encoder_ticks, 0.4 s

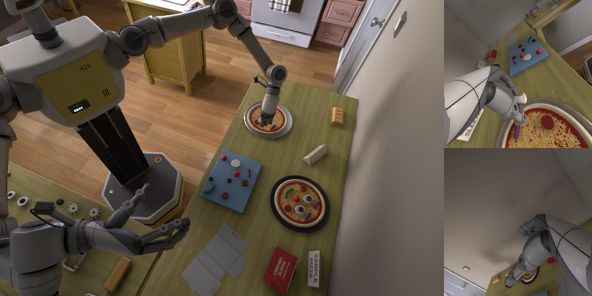R joints 56 40 -21 83 -84 46 -128, 708 -38 1345, -10 98 -17, 99 10 2, 104, tips 9 -10 133, 25 112 135, 7 113 135, -11 113 131. L joints 39 91 -82 75 -17 47 74, 510 576 929, 1 -2 -100, -58 82 -3, 9, tips 17 -32 123, 18 -68 124, 7 -47 78, -11 -43 70. Torso joints 802. Camera 917 -65 1831, -40 37 -84, 67 74 0
2686,2501,1809,2995,1094,2569,588,104,9,-10,133,25,112,135,7,113,135,-11,113,131,2491,3086,1115,2898,1855,2586,2887,9,17,-32,123,18,-68,124,7,-47,78,-11,-43,70,802

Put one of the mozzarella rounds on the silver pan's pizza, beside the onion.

2685,2501,1810,2994,1095,2570,586,104,9,-10,133,25,112,135,7,113,135,-11,113,131,2430,3031,1122,2765,1926,2619,2822,8,16,-34,121,18,-66,123,7,-47,78,-11,-43,70,802
